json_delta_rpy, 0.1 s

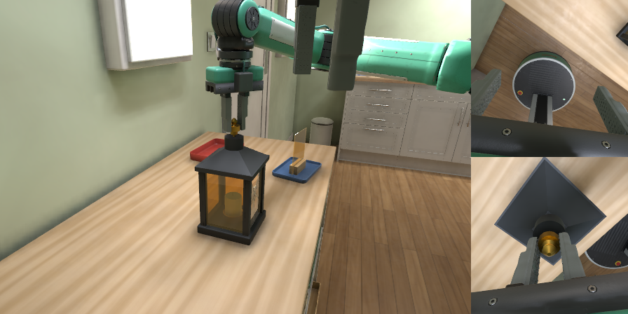R 638 -273 254, 0 0 -100, -90 -43 0, 23. L 576 51 403, 0 0 -100, 0 -100 0, 110. Camera 686 373 434, -7 -93 -37, -100 7 1

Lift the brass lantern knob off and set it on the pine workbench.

{"right": {"grip": 0.12}}
